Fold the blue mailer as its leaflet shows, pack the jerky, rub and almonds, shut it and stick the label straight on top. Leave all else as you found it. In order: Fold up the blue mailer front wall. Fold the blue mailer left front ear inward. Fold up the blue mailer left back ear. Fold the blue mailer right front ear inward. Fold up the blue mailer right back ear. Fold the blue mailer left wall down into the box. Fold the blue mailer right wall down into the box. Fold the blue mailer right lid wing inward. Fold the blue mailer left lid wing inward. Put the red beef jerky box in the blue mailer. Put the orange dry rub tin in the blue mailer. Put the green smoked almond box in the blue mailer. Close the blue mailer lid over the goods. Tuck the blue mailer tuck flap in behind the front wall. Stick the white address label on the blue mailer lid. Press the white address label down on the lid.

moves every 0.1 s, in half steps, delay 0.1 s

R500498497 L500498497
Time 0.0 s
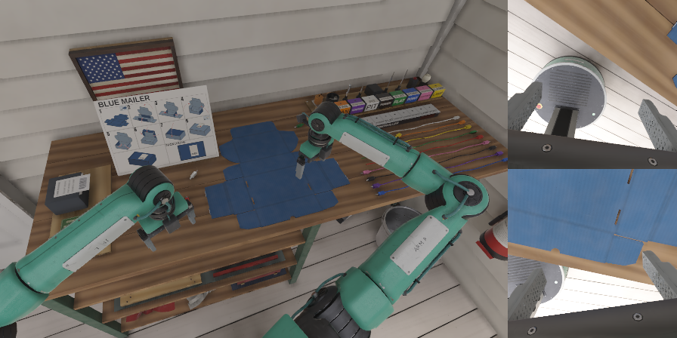C551 R551680397501600499575500566110e622635337 L449674331500600499576500565110e388632262

R500492497 L500494497
R500480497e498484504 L500482497e502486503
R499464496e500466503 L499466496e501468502
R501450494e498454501 L499450496e501454502
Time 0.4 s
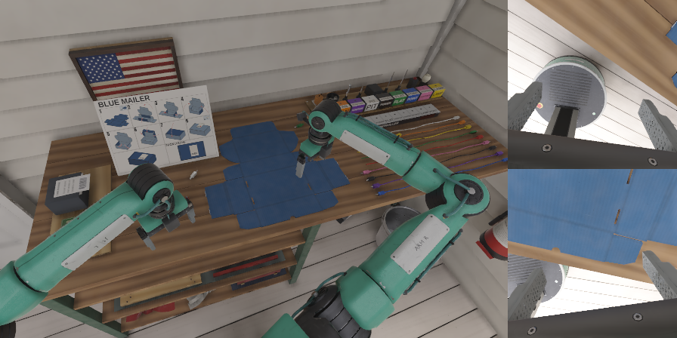C551 R551676397500600499575500566110e622632337 L449670332500600499576500565110e388628262

R501442494e497452502 L499442496e504452502
R500446497e497454502 L500446497e504454502
R500456497e498458504 L500456497e502460503
R500456497e498458504 L500456497e502460503
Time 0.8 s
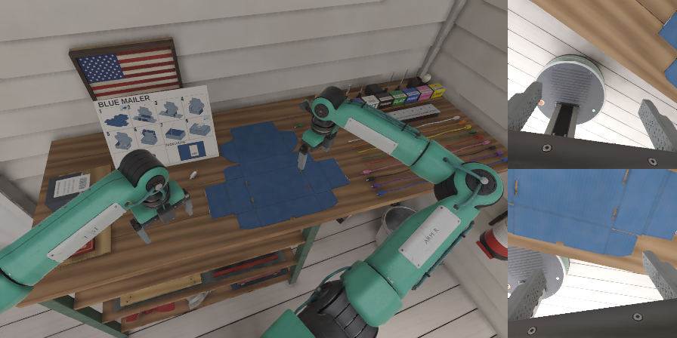C551 R551665396500600499575500566110e622622336 L449660331500600499576500565110e388618262

R500454497e498458504 L500456497e502460503
R500454497e498458504 L500456497e502460503
R500458497e498460504 L500460497e501460504
R500470497e500464503 L500470497e500464503
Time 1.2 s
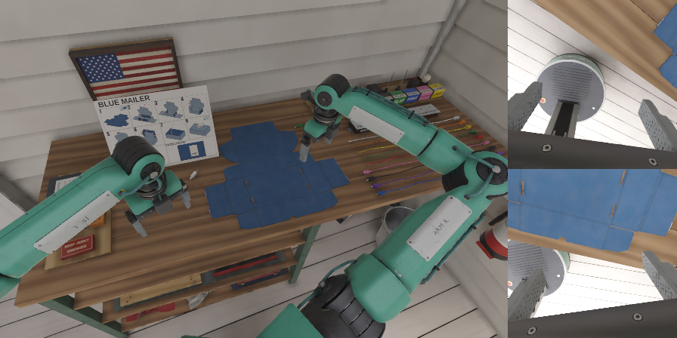C551 R551656397500600499575500566110e622613337 L449651331500600499576500565110e388609262

R499486496 L499486496e500482503
L499496496
hold
hold
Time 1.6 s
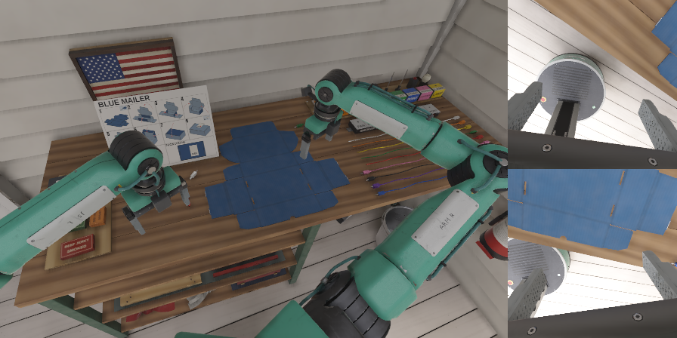C551 R551655397500600499575500566110e622610337 L449649331500600499576500565110e388607262

R502496496
B500500499
B503496493
B507489481
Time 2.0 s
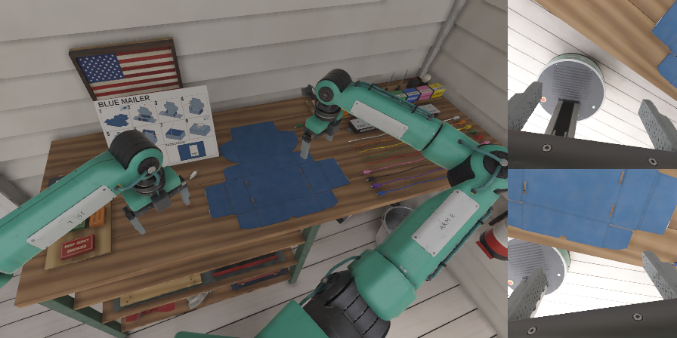C551 R552655396501600499576500565110e623610336 L450649332500600499576500565110e388607263

B512480467
B516472453
B520465442
B522460433
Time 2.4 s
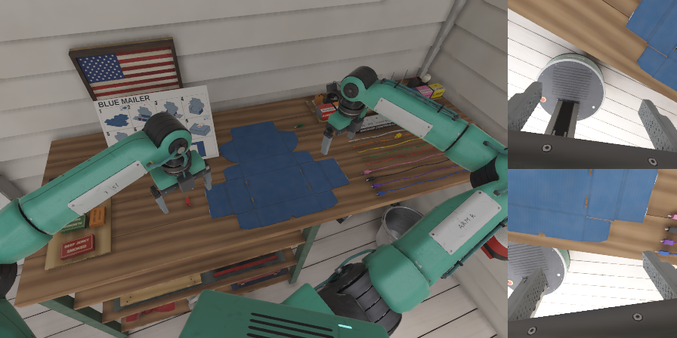C551 R578655402501600499583500555110e640610333 L468649351501600499584500555110e399607291

B524457428
B525455423
B525455423
B524456425
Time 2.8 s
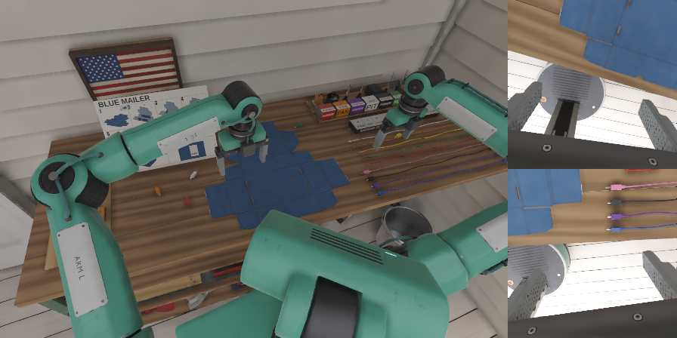C551 R623655403500600499593500536110e669610322 L505649377500600499594500535110e424607333

B523458430
B520463437
B517469448
B514476458
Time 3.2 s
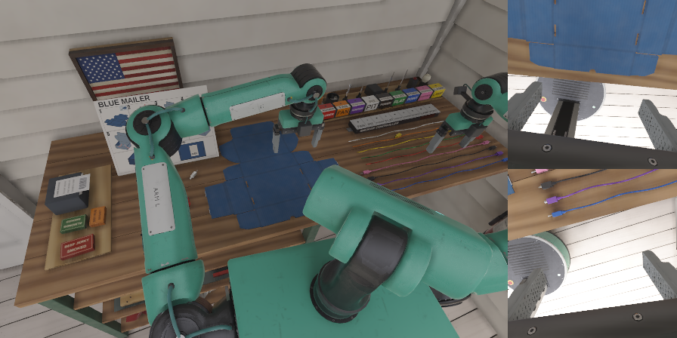C551 R662655396500600499598501518110e691610308 L541649392500600499598500517110e452607364

B510485473
B505493487
hold
hold
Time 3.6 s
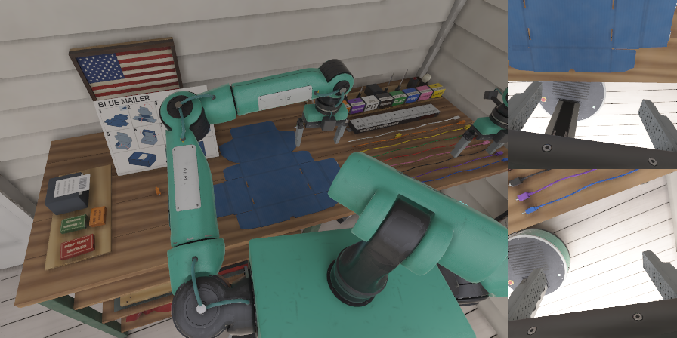C551 R671655393500600499599500513110e697610304 L550649395500600499599500512110e460607372

hold
hold
hold
hold
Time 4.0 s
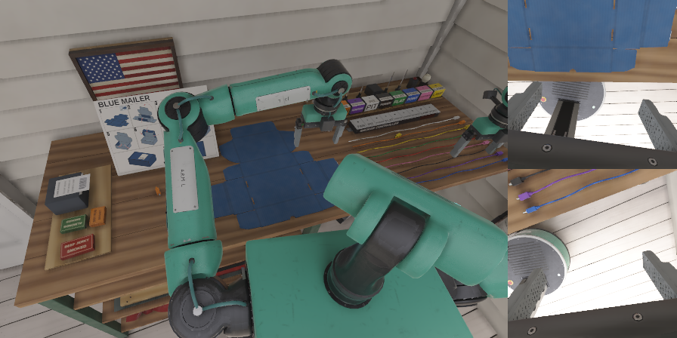C551 R671655393500600499599500513110e697610304 L550649395500600499599500512110e461607372

hold
hold
hold
hold
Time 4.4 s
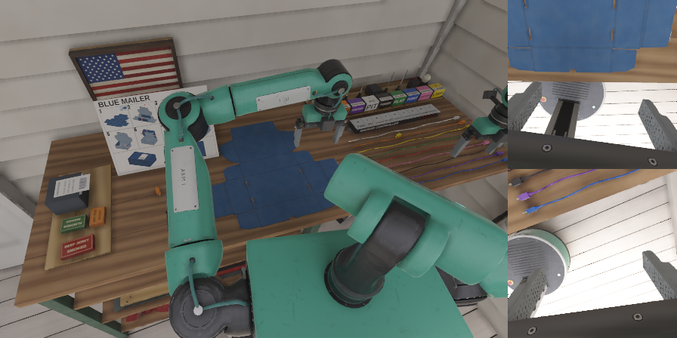C551 R671655393500600499599500513110e697610304 L550649395500600499599500512110e460607372

hold
L501500494499500498500
L507502490496498495500
L515504483494496489500e498504501
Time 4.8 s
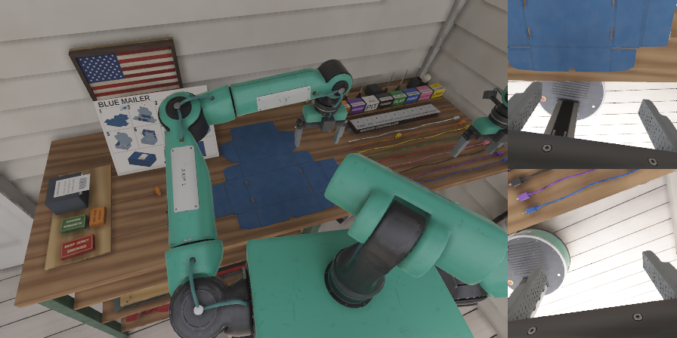C551 R671655393500600499599500513110e697610304 L551650395501600498599499513110e461608372

L525504476489492483500e498504501
L531502468486490478500e496506501
L539502462481488475500e492514503
L547500456478484471500e492512503
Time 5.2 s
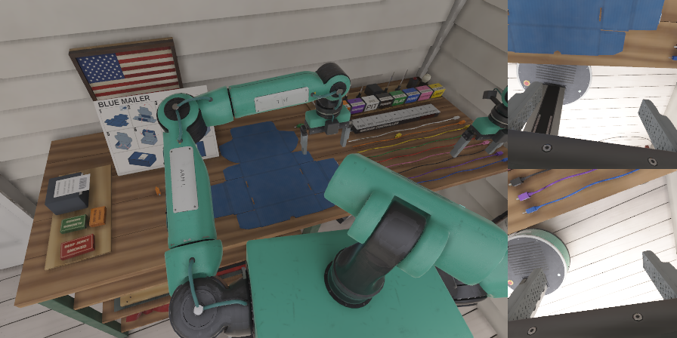C551 R671655393500600499599500513110e697610304 L558651389516598488597487520110e459609372

L554496449473480468500e492514503
L559488445466476466500e490516503
L562478442459472463500e488520504
L565466443452468461500e485520504
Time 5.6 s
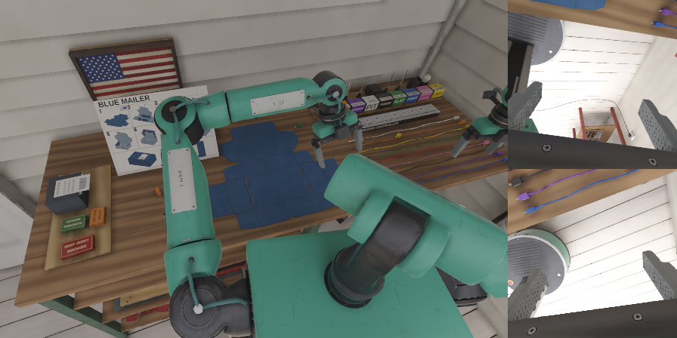C551 R671655393500600499599500513110e697610304 L570648378542586471587472542110e457611372

L564456446448464462500e484520502
L562444452441460462500e484522502
L558434463434456463500e482528503
L553424477425452464500e480530503
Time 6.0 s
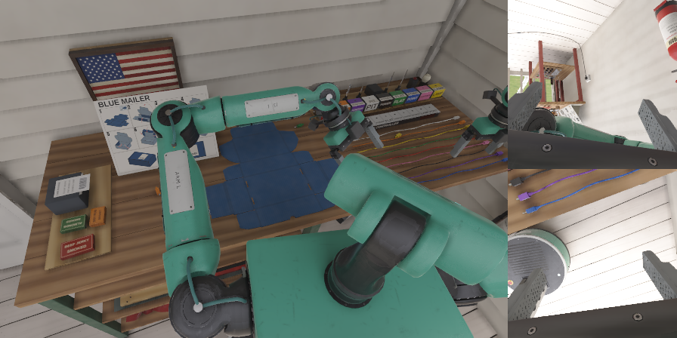C551 R671655393500600499599500513110e697610304 L583638369571556458562478575110e453615373

L545422496420450468500e481528502
L537424515414448473500e481528502
L528430534408446475500e481530502
L516442553403444479500e477530500
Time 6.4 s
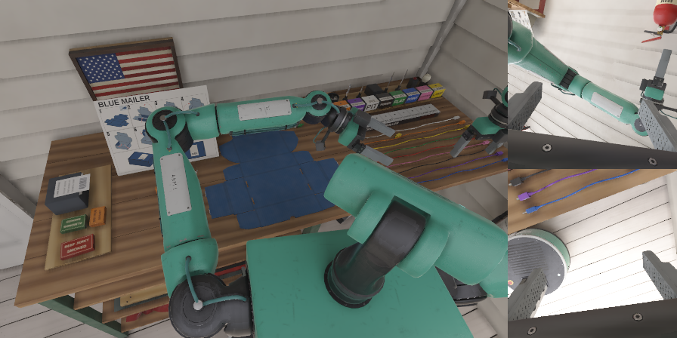C551 R671655393500600499599500513110e697610304 L592622372593516467529523593110e449619373

L504464570401444483500e477534500
L491486583398442485500
L481512590397442491500
L469538592397442494500
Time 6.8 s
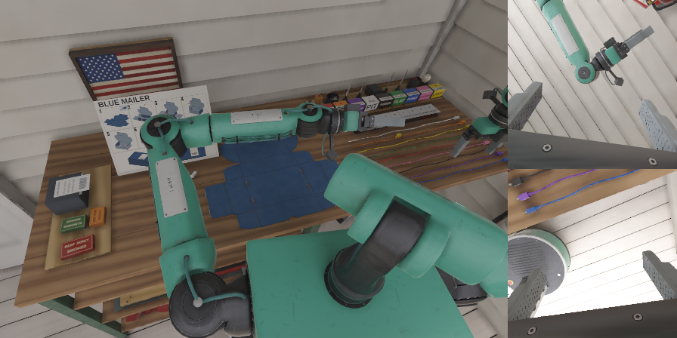C551 R671655393500600499599500513110e697610304 L591619389600496506500581559110e444625372

L459564584398442498500e480528497
L448590573399442500500e480532497
L437610556402444504500e482530496
L428624538406444509500e481524495
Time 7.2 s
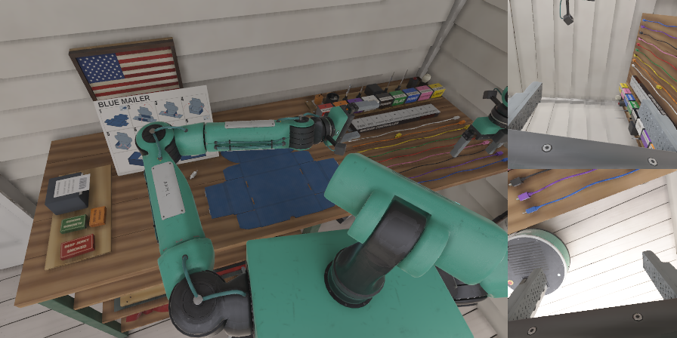C551 R671655393500600499599500513110e697610304 L581637404589515542490598486110e439631371

L421632515410444514500e484522495
L415632492416446519500e486520495
L411630473424448523500
L407626455427450526500
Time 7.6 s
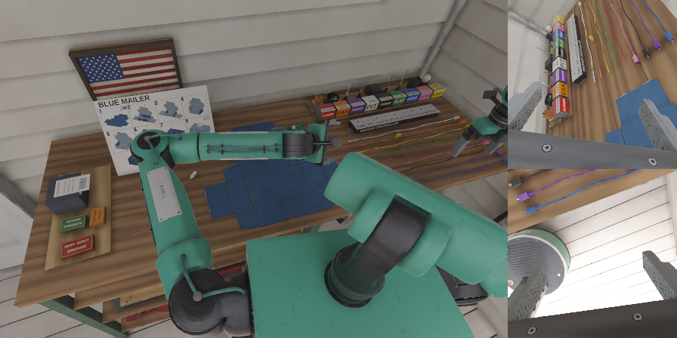C551 R671655393500600499599500513110e697610304 L564665404565556551496570428110e435636370

L408610442434454528500e489516496
L408594432440460531500e488514494
L412582424448464530500e491512495
L416566426454468533500e493516498
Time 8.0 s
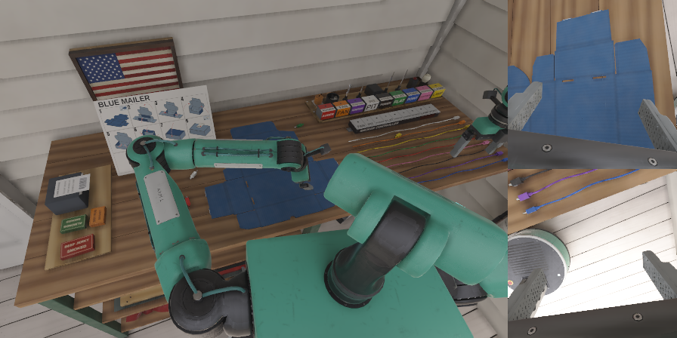C551 R671655393500600499599500513110e697611304 L545687391536587535511533406110e432639368

Re501490502 L422548428460472530500e495512496
L428538432466476528500e494510499
L435532439471480528500e494510499
L445518449475486524500e497504500
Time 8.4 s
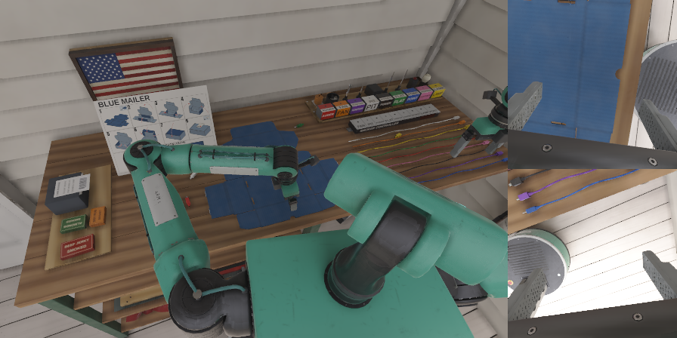C551 R671655393500600499599500513110e697610304 L530696377512598515524512404110e430642367

L454512457482488519500e496504498
L466506466487492515500e497504500
L476504475490494510500e500504500
L487500487495498506500e501502502
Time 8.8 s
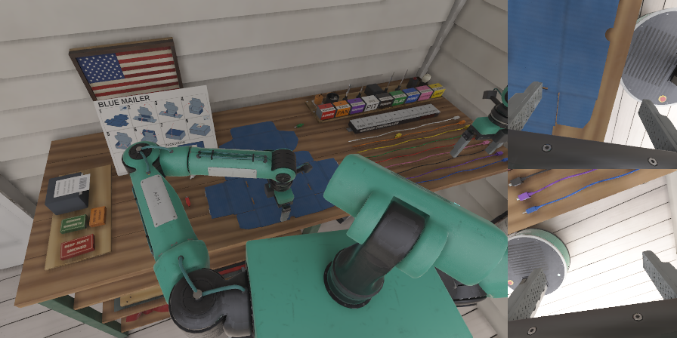C551 R671655393500600499599500513110e697610304 L522698370500600505530505405110e429643367

L494500495
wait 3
L499498498
hold
L498496497
hold
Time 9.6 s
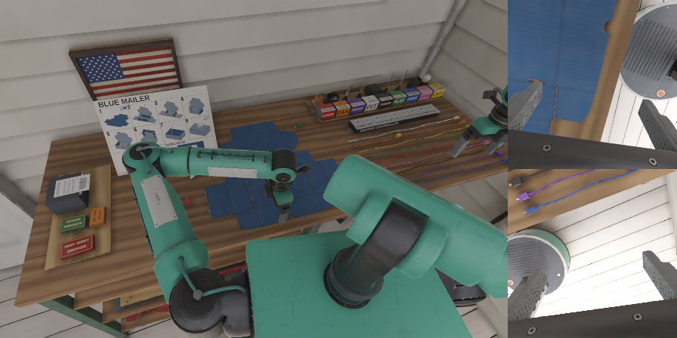C551 R671655393500600499599500513110e697611304 L522698369498600504530504405110e429643367

hold
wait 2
R499504498501502502500
R499512498501504504500
R499522498499506506500e509526505
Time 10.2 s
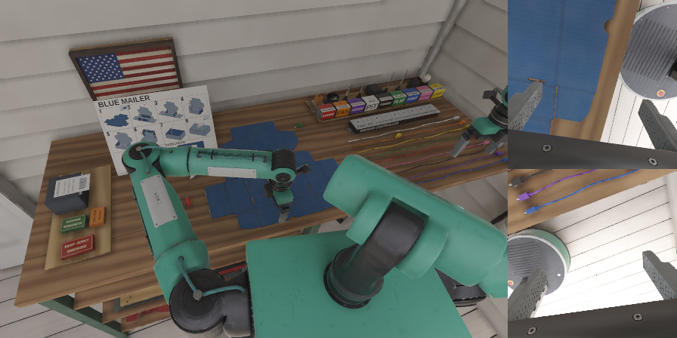C551 R671656393499600499599501512110e697612304 L522698369499600504530504405110e429643367

R497532500499506508500e511538511
R494542505499508511500e513550513
R488552507498510514500e514564515
R480558510497510515500e513574520
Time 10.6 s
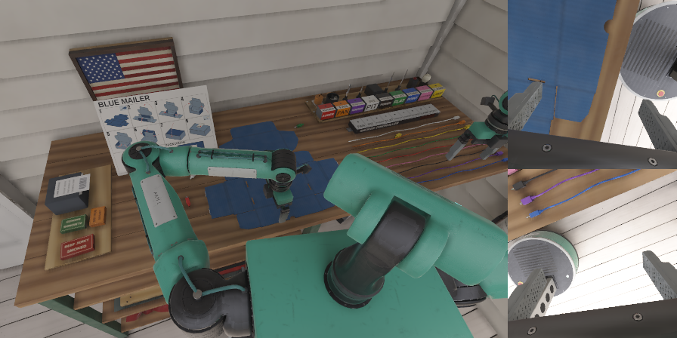C551 R671663394492600499599508507110e700621305 L522698369499600504530504405110e429642367

R471566515498510517500e509578528
R459572522496508518500e507590535
R444572528495508519500
R427572533493506518500e495594559
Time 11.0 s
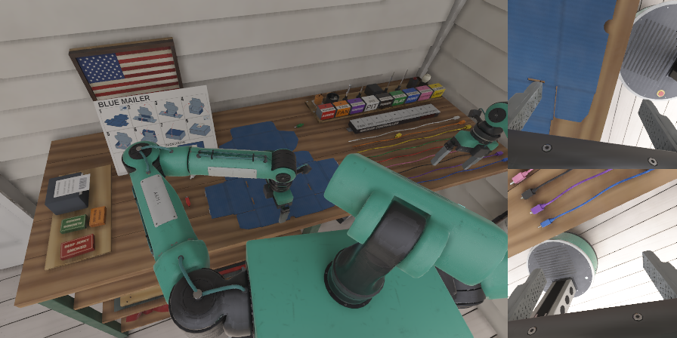C551 R665678398479598497598521499110e701638312 L522698369499600504530504405110e429642367

R411572535493502518500e484590568
R393566542494500515500e474588581
R377558544493498513500e464582591
R363548545493494510500e454568598
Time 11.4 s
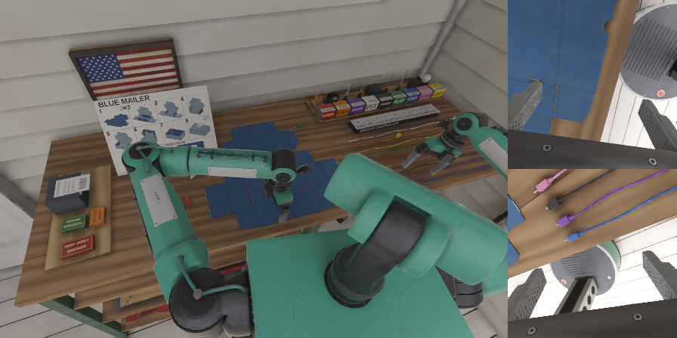C551 R646694406467594492594533495110e696656328 L522698369498600504530504405110e429642367

R352538543496490508500e445556603
R344526539497488502500e434544608
R339516533497488500500e425530613
R340506525499486496500e420512609
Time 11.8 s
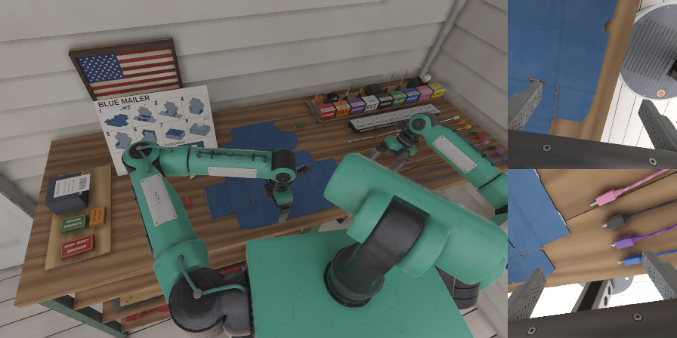C551 R616702416463592485593537500110e683665350 L522698369498600504530504405110e429642367

R342498518502486493500e413498607
R346490513504484489500e407486602
R355486505506484488500e406470595
R369484500509486485500e408462583
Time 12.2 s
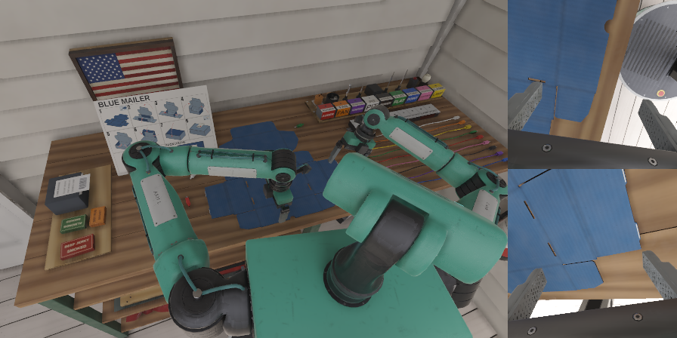C551 R583702420471594482594532511110e664662372 L522697369498600504530504405110e429642367

R381482496512488483500e406458575
R394482493512488483500e412452563
R407482491513490485500e415450553
R420482491515490483500e420446544
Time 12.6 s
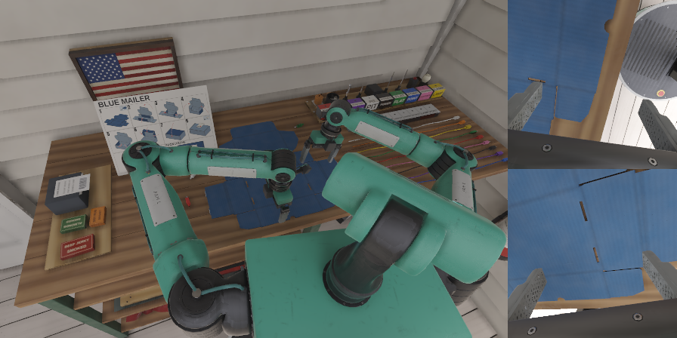C551 R559700420484598487596519521110e646652385 L522698369498600504530504405110e429642367

R434484490513492485500e430450534
R445486491512494486500
R457488493511496489500e447464520
R468490494511496491500e455464514
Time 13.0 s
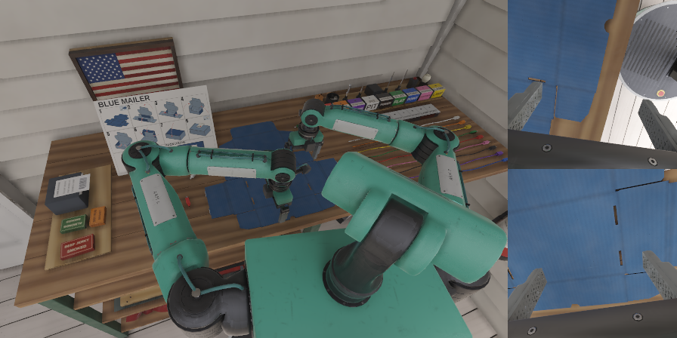C551 R546697419495600495596506528110e633643391 L521698369499600504530504405110e429642367

R476492495508496494500e469468509
R486494495505498496500e479488506
R493496498503500498500e490498503
Re496500501
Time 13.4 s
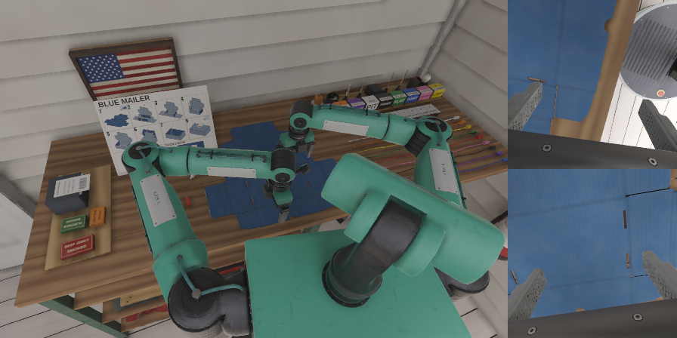C551 R541695418500600500595500530110e629638393 L521697369499600504530504405110e429642367

hold
hold
hold
hold
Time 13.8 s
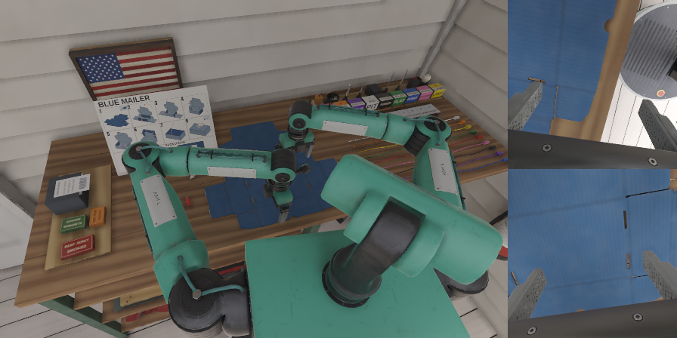C551 R541696418500600500595500530110e629638393 L521697369499600504530504405110e429642367

hold
R502496496
hold
hold
hold
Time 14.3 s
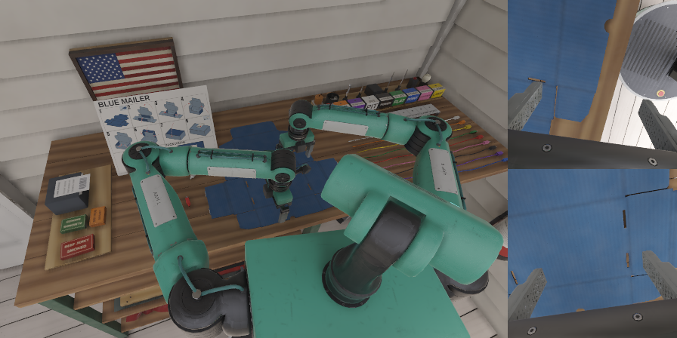C551 R541696418500600500595500530110e629638392 L521698369499600504530504405110e429643367

R496536501 L497528502500500500490
R492576503500500500497 L495558506500500500475
R490610507 L491586512
R489618509500502500500e480558503 L491598515502500499495
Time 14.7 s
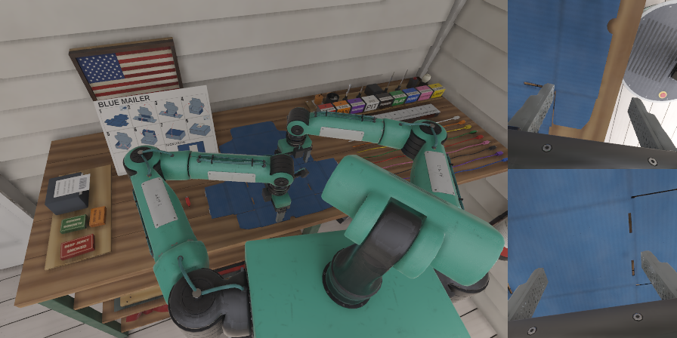C551 R540709419500600500596500529107e627645393 L521708371499600504530504405085e429649366

R491606505 L493594513
R494580502 L495572509
R499556498 L497544502
R500540497 L500524500
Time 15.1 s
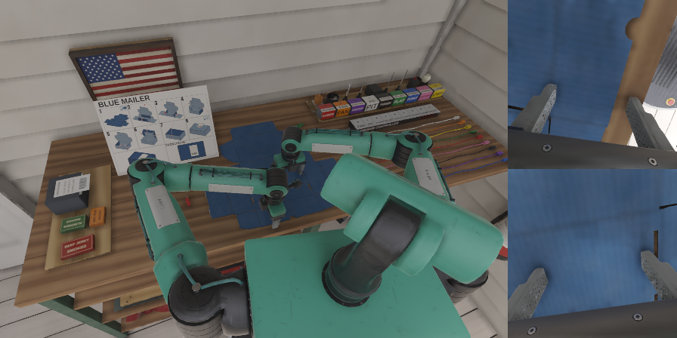C551 R539726420499600500596501529107e625654393 L519724373499600504530504405080e428658365

R502536499 L501516502
R502536499 L500516503
L500518503500500500500
hold
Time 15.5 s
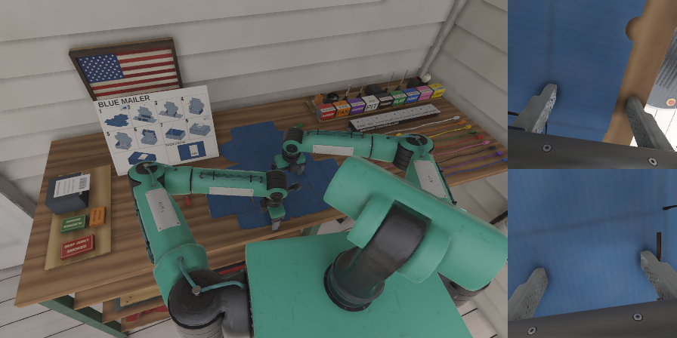C551 R539726420498600500596502529106e625655393 L519725373499600503529503404080e428659364

hold
L498506507
L494500512
L492498519
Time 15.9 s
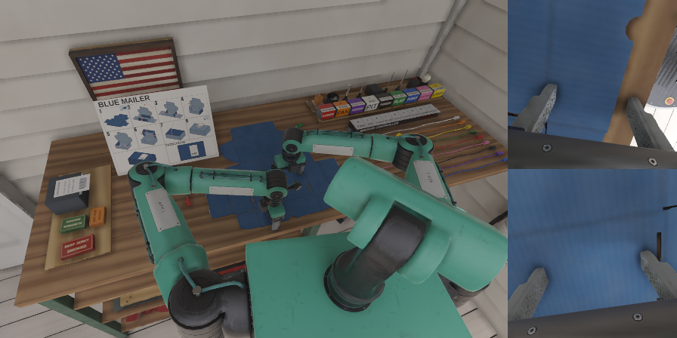C551 R539726420498600499596502529106e625655393 L519725373499600503529503404080e428659364

L491498525
L493498518
hold
hold
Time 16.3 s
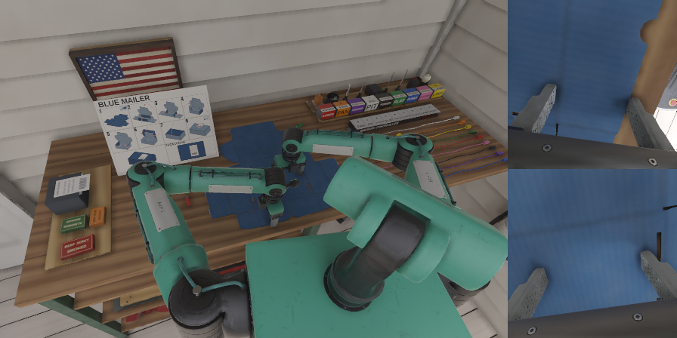C551 R539726420498600499596502529106e625655393 L518725376499600504529504405081e427658364

L496498505
L496498508
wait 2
L495492506
L496486508
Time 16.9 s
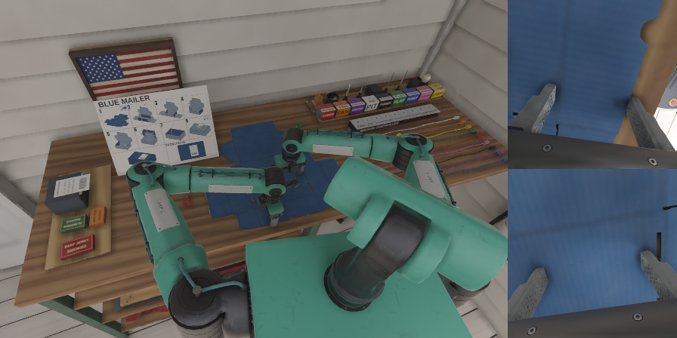C551 R539726420498600499596502529106e625655393 L518724376499600504529504404081e427658364

L496478508
L496474511
L494468512e496476501
L494464515e497468502
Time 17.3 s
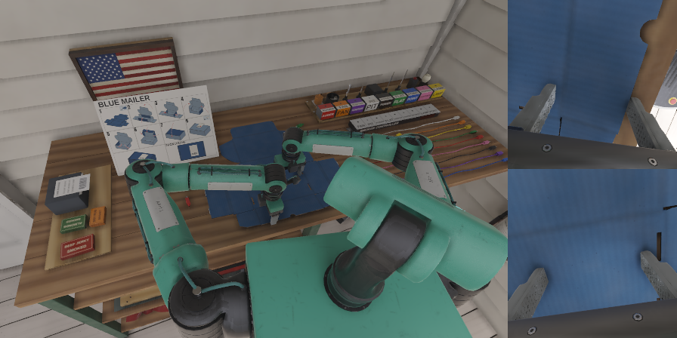C551 R539726420498600499596502528106e625655393 L518720377499600504529504404081e426655364

L493460520e493470500
L493460523
L489462531
L488466540500500500496
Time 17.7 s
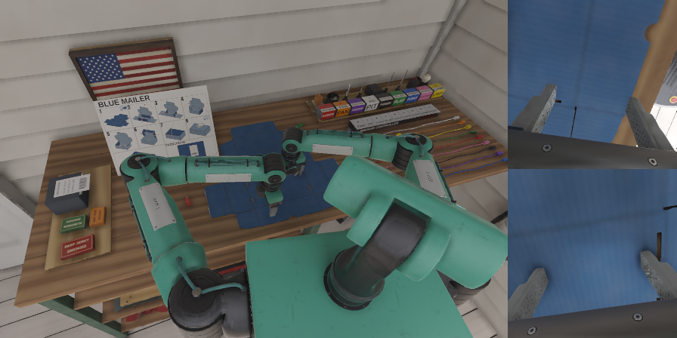C551 R539726420498600499596502528106e625654393 L516712382499600505529505405080e425650364

L485474547
L483486551500500500491
L481502555
L481516555500500500494
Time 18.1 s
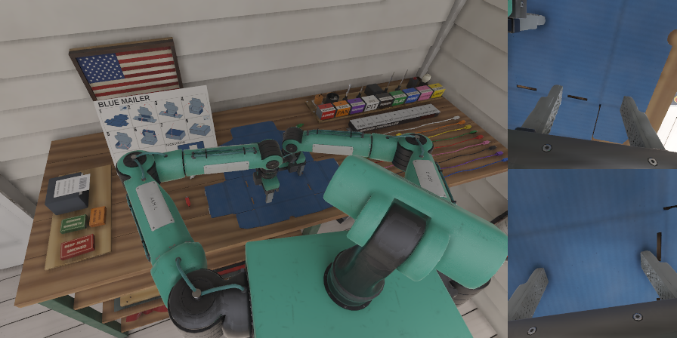C551 R539726420498600499596502528106e625654393 L513709392499600504529504405067e425648364

L482532552
L485540547
L490542536
L491536525
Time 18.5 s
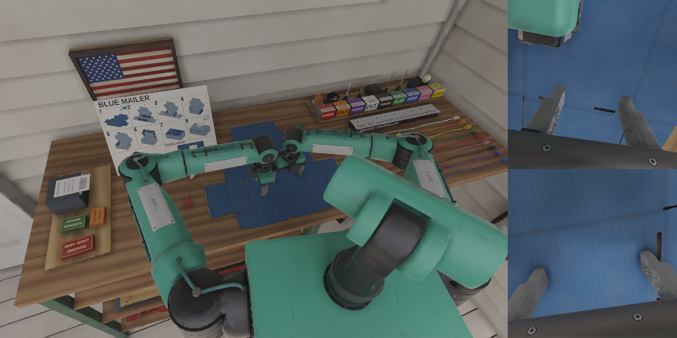C551 R539726420498600499596502528106e625654393 L510716402499600504529504405061e425652364

L495520514
hold
hold
hold
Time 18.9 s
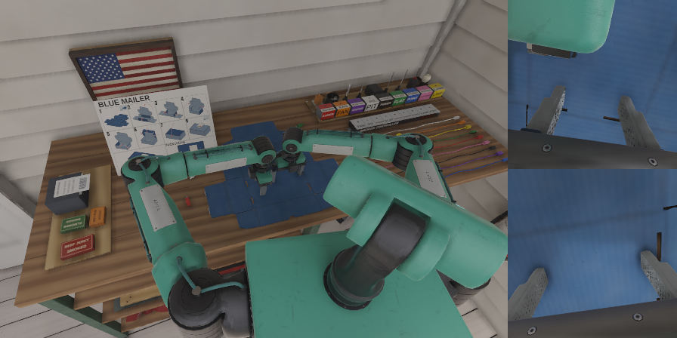C551 R539726420498600499596502528106e625654393 L510719403499600504529504405061e426653364

hold
L498502501
hold
L500502503
L500502503
hold
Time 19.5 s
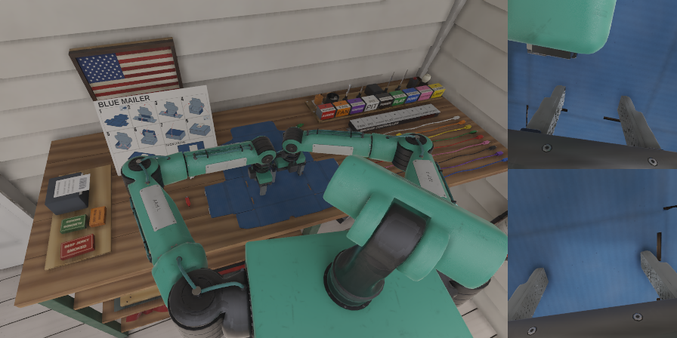C551 R539726420498600499596502528106e625654393 L510719404499600504529504405061e426653364

hold
L506490478e497490500
L513480455500500500508e494482499
L520482431e497488500
L525492415500500500508
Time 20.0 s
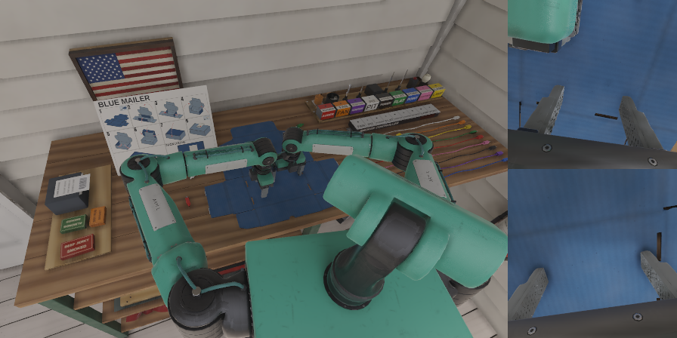C551 R539726420498600499596502528106e625655393 L512716397499600505529505405069e425651364

L530498404
L528502405500500500503
L521508426
L515516453497500500500
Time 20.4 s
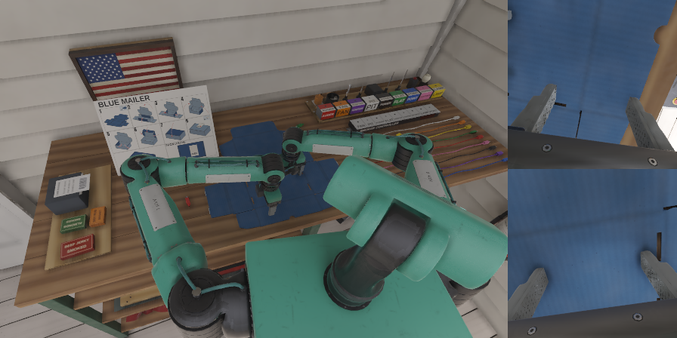C551 R539726420498600499596502528106e625655393 L517716378499600506529506405080e426653365

L506530478
L502542493
L498536501
L500522503
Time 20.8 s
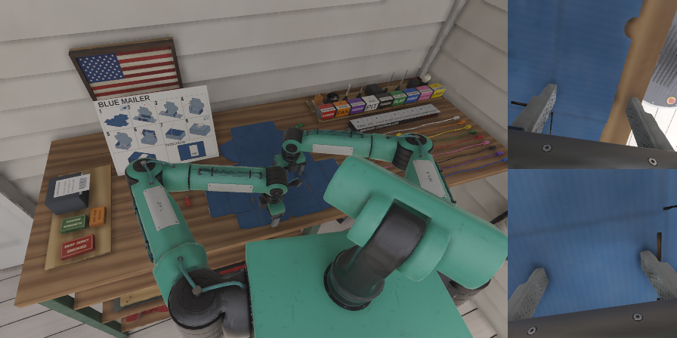C551 R539726420498600499596502528106e625654393 L519722373499600504529505405080e427658364

L498514501
L498512501
L498508501
hold
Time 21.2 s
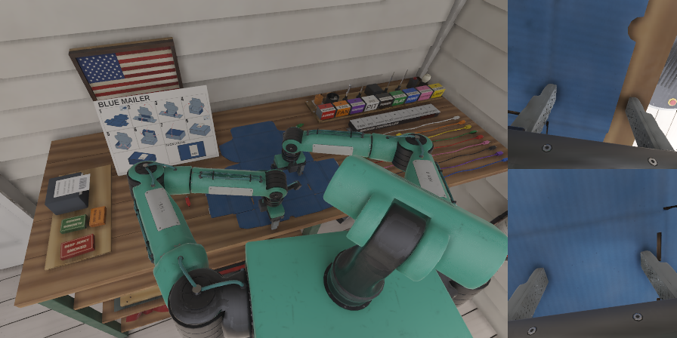C551 R539726420498600499596502528106e625654393 L519725373499600504529504404080e427659364

hold
L497502510
L494500515
L493500520
